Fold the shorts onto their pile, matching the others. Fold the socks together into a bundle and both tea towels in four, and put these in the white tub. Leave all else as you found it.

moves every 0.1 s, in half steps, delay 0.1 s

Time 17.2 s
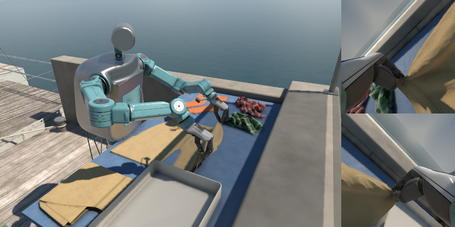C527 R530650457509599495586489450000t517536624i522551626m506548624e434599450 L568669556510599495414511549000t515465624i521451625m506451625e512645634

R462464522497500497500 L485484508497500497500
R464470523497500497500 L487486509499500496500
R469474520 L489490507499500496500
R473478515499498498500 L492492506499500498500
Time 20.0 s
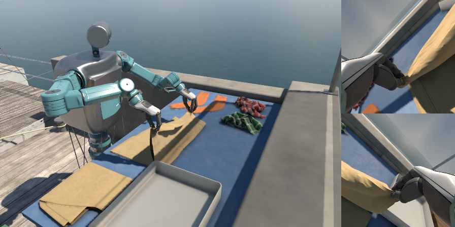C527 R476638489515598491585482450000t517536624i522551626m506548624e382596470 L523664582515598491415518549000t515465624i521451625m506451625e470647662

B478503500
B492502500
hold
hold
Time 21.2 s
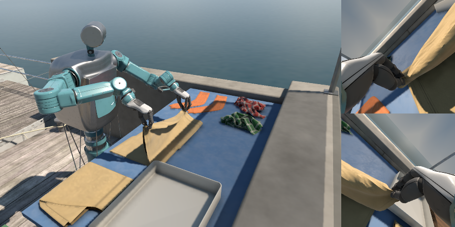C527 R471639491515598491585483450000t517536624i522551626m506548624e378596473 L518664585515598491415518549000t515465624i521451625m506451625e466647665

hold
hold
hold
hold
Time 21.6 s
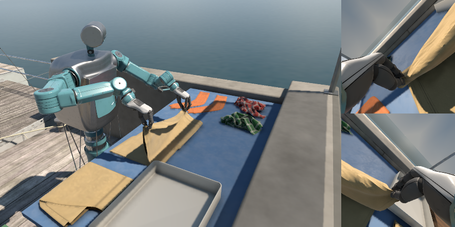C527 R471639491515598491585483450000t517536624i522551626m506548624e378596473 L518664585515598491415518549000t515465624i521451625m506451625e465647665

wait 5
R502500499 L502500499
R503500497 L505500497 B499500500
R506500495 L506500495 B497500500
R507498496 L507498496 B495501500
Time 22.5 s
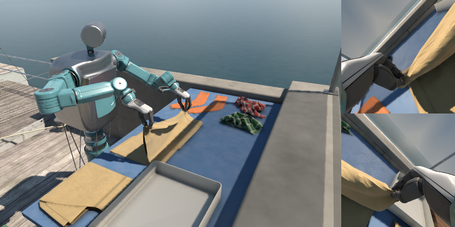C527 R471639491515598491585483450000t517536624i522551626m506548624e378596473 L519664585515598491415518549000t515465624i521451625m506451625e465647665

R510498495 L510498495 B493501500
R512500493 L512500493 B492501500
R516500490 L515500492 B492501500
R518498489 L517500491 B491502500
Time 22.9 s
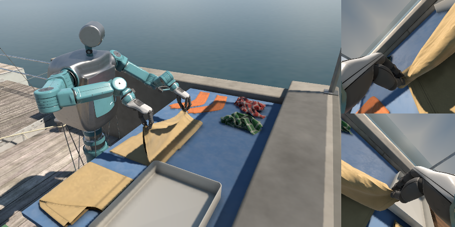C527 R471639491515599491585483450000t517536624i522551626m506548624e377596475 L518664585515598491415517549000t515465624i521451625m506451625e464646664

R520498489 L520500489 B489502500
R520498489 L520500487 B488502500
R521500485 L521498485 B487502500
R525500485 L525500487 B486502500
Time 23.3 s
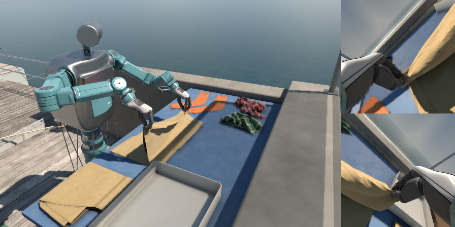C527 R471638491515599491585483450000t517536624i522551626m506548624e375596478 L518664585515598491415517549000t515465624i521451625m506451625e461645664

R525500485 L525500487 B486502500
R525498485 L527498485 B485502500
R528500483 L528498483 B485502500
R528500483 L528500483 B484503500
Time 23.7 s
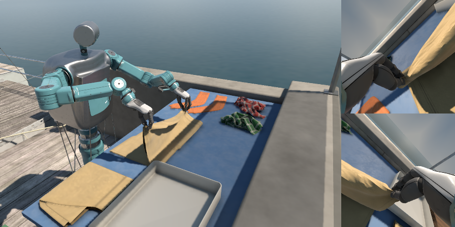C527 R471639491514599491585483450000t517536624i522551626m506548624e374596483 L518664585515598491415517549000t515465624i521451625m506451625e457642662

R528500483 L530500484 B484503500
R528498483 L528500483 B484502500
R528498483 L528498483 B484502500
R529500481 L528500483 B484503500
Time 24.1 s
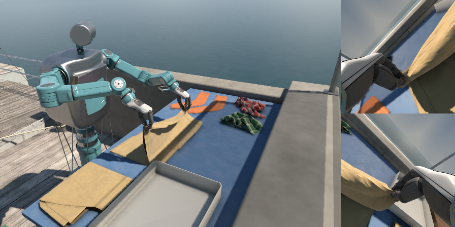C527 R471639491514599491585483450000t517536624i522551626m506548624e372596489 L518664585515598491415517549000t515465624i521451625m506451625e450638660

R530500484 L530500484 B484503500
R529500486 L529500486 B484502500
R526500483 L526498483 B484502500
R524500484 L525500485 B485502500
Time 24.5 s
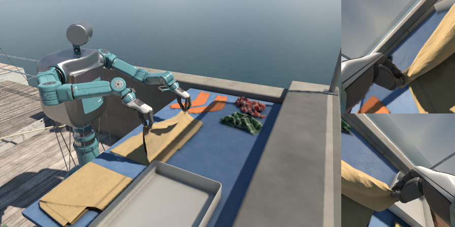C527 R471639491515599491585483450000t517536624i522551626m506548624e371596496 L518664585515598491415517549000t515465624i521451625m506451625e445634657

R525498487 L525500487 B486502500
R525498487 L525500487 B487502500
R523500486 L523500486 B488502500
R519500487 L520498487 B489502500
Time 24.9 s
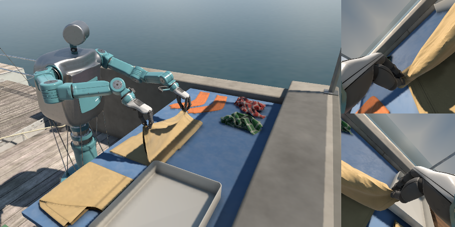C527 R471638491515599491585483450000t517536624i522551626m506548624e370597500 L518664585515598491415517549000t515465624i521451625m506451625e441630654

R518500489 L517500491 B489502500
R517500491 L516500490 B490502500
R515498492 L515498492 B492501500
R512500493 L512498493 B493501500
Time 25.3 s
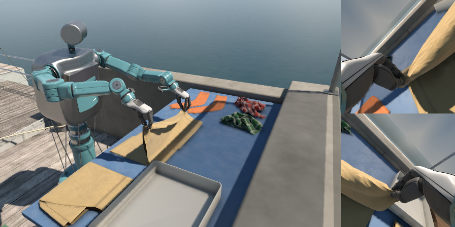C527 R471638492515599491585483451000t517536624i522551626m506548624e370597505 L518664585515598491415518549000t515465624i521451625m506451625e437625651

R511502493 L511500493 B494501500
R507500496 L507500496 B496500500
L505500497 B498500500
R501500496 B499500500
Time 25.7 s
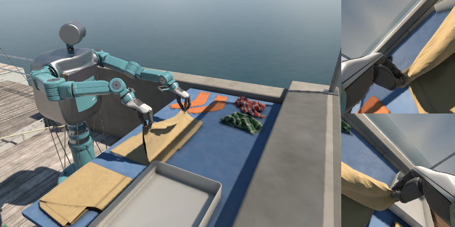C527 R471639491515598491585483450000t517536624i522551626m506548624e370597508 L518664585515598491415518549000t515465624i521451625m506451625e433619647

L502500499
R500498500
L500498500
hold
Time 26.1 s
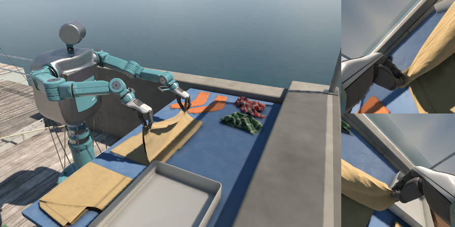C527 R471638491515598491585483450000t517536624i522551626m506548624e370597508 L518664585515598491415518549000t515465624i521451625m506451625e433618646

hold
hold
hold
hold
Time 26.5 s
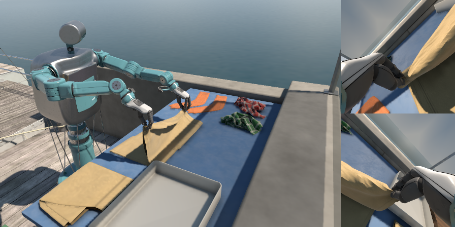C527 R471639491515598491585483450000t517536624i522551626m506548624e370597508 L518664585515598491415518549000t515465624i521451625m506451625e433618646

hold
hold
hold
hold
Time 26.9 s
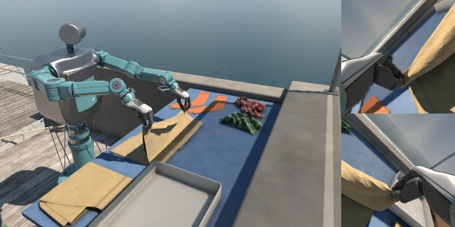C527 R471639491515598491585483450000t517536624i522551626m506548624e370597508 L518664585515598491415518549000t515465624i521451625m506451625e433618646

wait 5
Re500508500
Re504522499
R500500500e500534500
Re504538501
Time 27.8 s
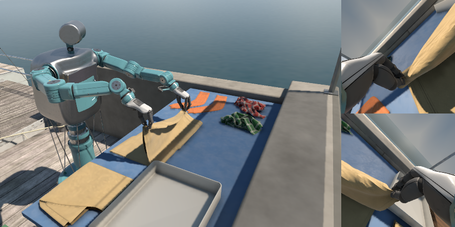C527 R471639491515598491585483450000t517536624i522551626m506548624e370601508 L518664585515598491415518549000t515465624i521451625m506451625e433618646

Re505536504
Re507536506
Re508536509
Re509536511
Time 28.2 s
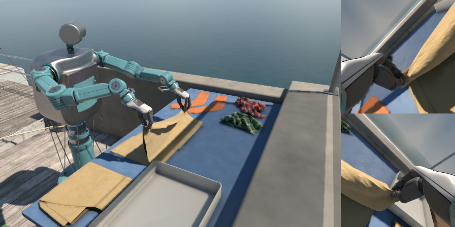C527 R471638491515598491585483451000t517536624i522551626m506548624e371607509 L518664585515598491415518549000t515465624i521451625m506451625e433618646

Re509536513
Re511534514
Re508532515
R495504503 L499502502
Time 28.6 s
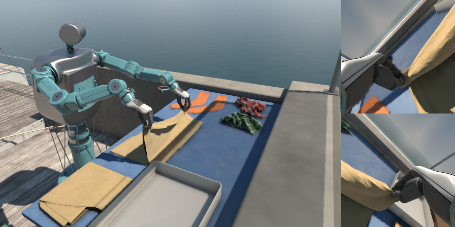C527 R471638491515598491585483450000t517536624i522551626m506548624e373615511 L518664585515598491415518549000t515465624i521451625m506451625e433618646

R490508505499498498500 L498502501499500498500
R485512508497496497500e474510482 L495504503497500495500
R480516513497496495500e468510476 L494506505497500495500
R475522515499494496500 L492508506497500495500
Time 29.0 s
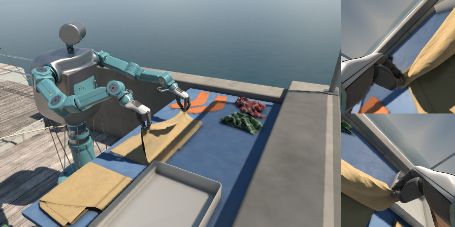C527 R469640493517598490586480452000t517536624i522551626m506548624e370619510 L517664585518598490415520549000t515465624i521451625m506451625e434622649

R470526518497494495500 L489510507496500493500
R465532521498492493500 L489512507494500492500
R462534524498492491500 L489514509494500492500
R460536523497492491500 L488514507494500492500
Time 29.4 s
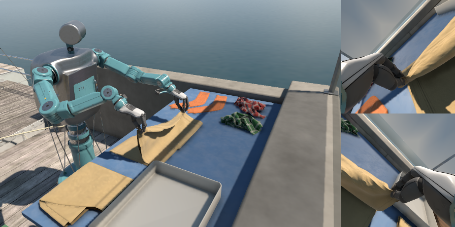C527 R462647497522597489587476457000t517537624i522551626m506548624e361623505 L516667587523597487416526548000t515465624i521451625m506451625e434630656

R460538521496492493500 L488514507495500490500
R460538521498492493500 L489514507495500490500
R460538521498490493500 L489514507495502490500
R460538521497490491500 L489516507495500490500
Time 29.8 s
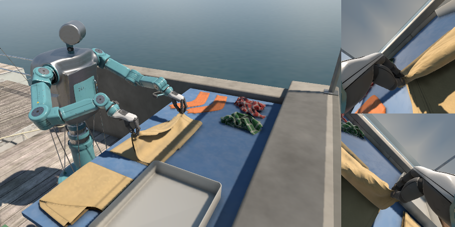C527 R454654501529595488587469462000t517537624i522551626m506548624e349629501 L513669588529594483418534547000t515465624i521451625m506451625e432638662

R462540522497492491500 L488516507495500490500
R462540522495492488500e446528498 L487518509493500488500
R462540522495490488500e445528502 L489518507491500487500
R466536521497492489500 L489516507491500487500
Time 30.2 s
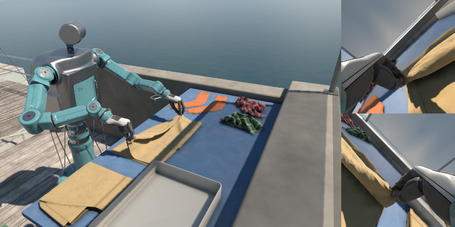C527 R446663506537592487587461469000t517537624i522551626m506548624e338633500 L511673589537590479422543545000t515465624i521451625m506451625e429645667

R475530522497492489500e458550523 L492512506491500487500
R476530524497490489500e457606560 L492516506493500488500
R468538517497492489500e452634596 L490518505493500488500
R462544509497494489500e450612598 L490516505491500487500
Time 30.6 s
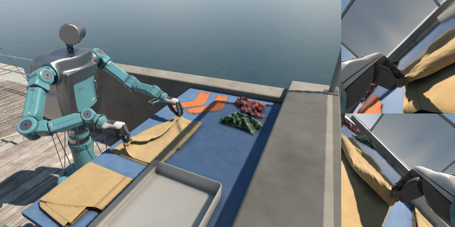C527 R439670511546588488585452477000t517537624i522551626m506548624e325653511 L509677591546585473427553542000t515465624i521451625m506451625e424653671

R464540508495496488500e452570575 L490516505491500487500
R472534510495496488500e459542553 L491516503493500488500
R478528512497494491500e466526538 L493514504495500490500
R482522511498496493500e473516527 L494512505496500493500
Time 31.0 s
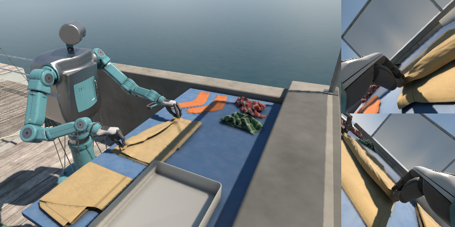C527 R433678513554583488581445481000t517537624i522551626m506548624e316664524 L508679591553579469432562539000t514465624i521451625m506451625e419658672

R485516508499498496500e480508517 L497508503497500495500
R490512505499498498500e486504511 L498506501499500496500
hold
hold
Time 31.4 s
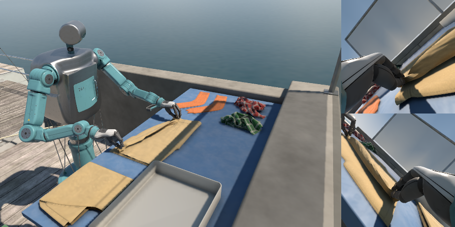C527 R431680514556582488580443483000t517537624i522552626m506548624e313666527 L507681592556577468434564539000t514465624i521451625m506451625e417660672

R500500500
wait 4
Rt502533484i496474487m499491495 Lt505465483i497523487m499511493
Rt500520491i497486493m499499498 Lt503478491i499511494m499502496
Rt498499499i499508500m499513501 Lt501499498i500491500m498487500
Rt498487500i500512499m498522502 Lt500511500i500480500m499479501
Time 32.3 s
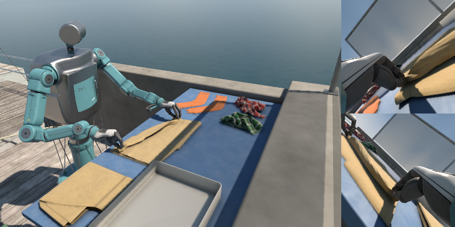C527 R431680514556582488580443483000t517538624i520553626m505548624e313666526 L507681592556577468434564539000t515464624i523450625m505449625e417660672

Rt498484501i502516499m499522502 Lt500514501i500479500m499482500
Rt499486501i501514499 Lt500514502i498484500
Rt500494500i500508500m500504500 Lt500505501i499495500m500497500
Rt500499500i500502500
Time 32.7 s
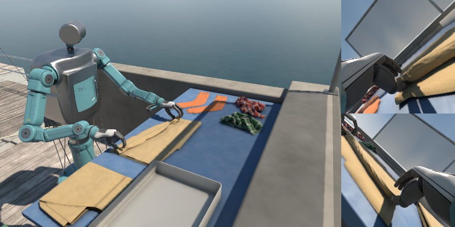C527 R431680514556582488580443483032t515523624i521570625m504571625e313666526 L507681592556577468434564539033t515477625i521429625m504429625e417660672

Rm500499500 Lm500501500
Li500501500m500501500
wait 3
R500500500502500501500 L500500500499500502500
R500500500501500502500 L500500500501500504500
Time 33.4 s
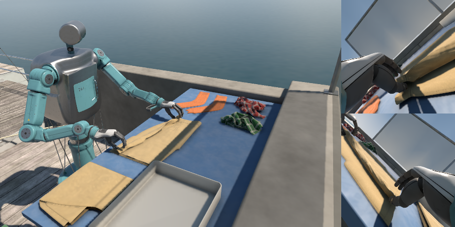C527 R431680514556582488580443483032t515523624i521570625m504570625e313666526 L507681592556577468434564539032t515477625i521430625m504430625e417660672

R498502501501500504500 L500500500504500507500
R498502501502500507500 L499500502506500508500
R497500503502500507500 L499500504505500510500
R494500505502500509500 L496500505507500512500
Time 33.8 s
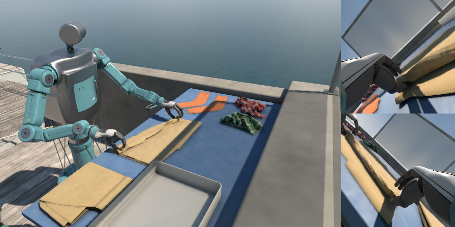C527 R430680515553584489582445482032t515523624i521570625m504570625e313665525 L507681592552580470431560540032t515477625i521430625m504430625e419658672

R490502505503500511500 L493500504508500515500
R488502507503500511500 L490498505508500515500e521480513
R487502509503500511500 L488500507510500516500
R487502509502500513500 L487500509509500517500
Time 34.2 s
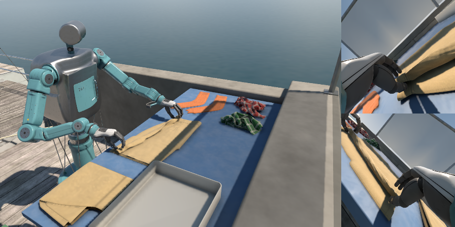C527 R428681516547588490586452481032t515523624i521570625m504570625e314664523 L505681593544586474425551543032t515477625i521430625m504430625e422655674

R484500510502498513500 L484502510507500517500
R480502513504498514500 L480500511508500515500
R476502516504500514500 L475502513509500513500
R474502517504500516500 L472502517509500513500
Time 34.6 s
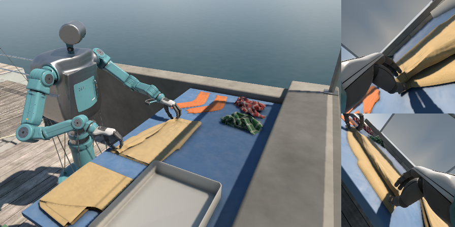C527 R424681518539592492590461481032t515523624i521570625m504570625e313662521 L501681595534592480420539546032t515477625i521430625m504430625e425652676

R472500517504500516500e493482481 L471502519509500513500
R473500515502500513500e491476474 L472498517507500512500
R477496514e489482482 L475496515
R481492513501500504500 L478492512501500502500
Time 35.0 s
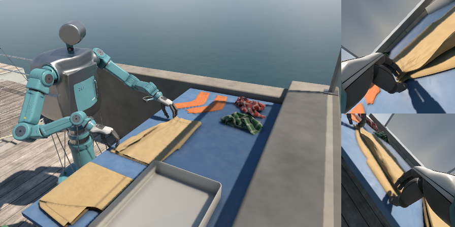C527 R418682522529596494594471480032t515523624i521570625m504570625e311658518 L495682599525596485417529547032t515477625i521430625m504430625e425652680

R484486510 L482484511
R486484506 L484482510
R490484505 L488484507
R493484504 L490486505
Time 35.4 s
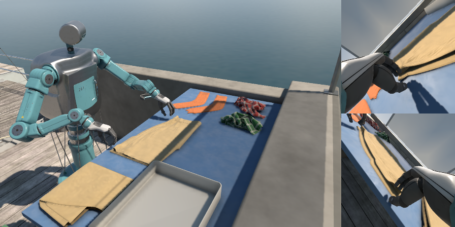C527 R415679524527596494594472480032t515523624i521570625m504570625e309657516 L491679601524596486417528548032t515477625i521430625m504430625e424653683

R495488503 L493488504
R498492501 L495492503
hold
R500498500 L500498500
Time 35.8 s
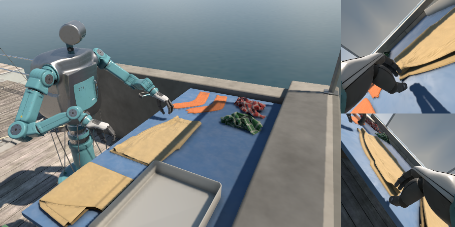C527 R413677524527596495594473480032t515523624i521570625m504570625e309656515 L489676602524596486417528548032t515477625i521430625m504430625e424653684

hold
hold
R500496500 L500498500
R500486500e497460476 L500484500e490494493
R500468500501500498500e496420459 L500466500e478484483
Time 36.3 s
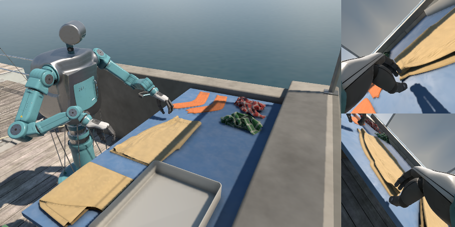C527 R413676525527596495594473480032t515523624i521570625m504570625e309653513 L489676602524596486417528548032t515477625i521430625m504430625e424653684

R498452499e497404460 L500450500e473474479
R498446499e502408465 L498446501e475470478
R500452500e503422476 L500452500e479468481
R502460501e502434486 L500462500e481466486
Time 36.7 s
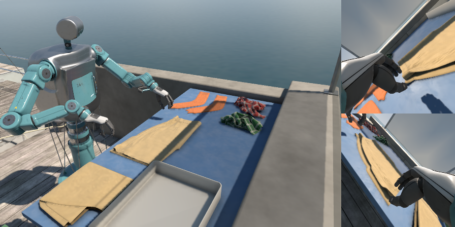C527 R413665524528596494594472480032t515523624i521570625m504570625e309634506 L489665603524596486417528548032t515477625i521430625m504430625e419646679

R500462500e503438490 L500464500e481464486
R500466500e500440492 L500468500e478466483
R500478500e502448494 L501480498e476472482
Re501470496 Le483488487
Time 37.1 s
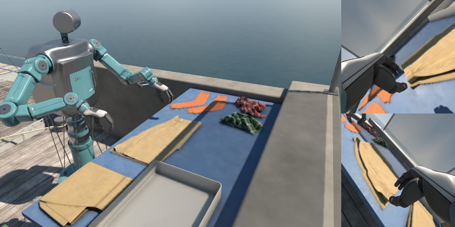C527 R413658525528596495594472480032t515523624i521570625m504570625e309621504 L489657602524596486417528548032t515477625i521430625m504430625e414639676

hold
R501502498 L500502500
L502498501500500500500
R500498500
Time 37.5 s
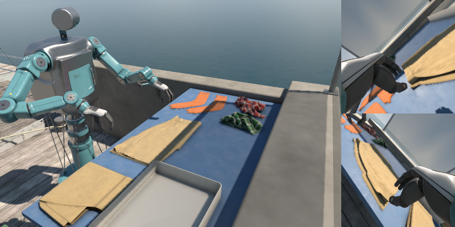C527 R413658524528596495594472480032t515523624i521570625m504570625e309620504 L489658602524596486417528548032t515477625i521430625m504430625e413639675

L500498500500502500500t500504500i500496500m500496500
L498498499502504501500t500506500i500494500m500494500
L498496501502508501500
L496496501501512502500
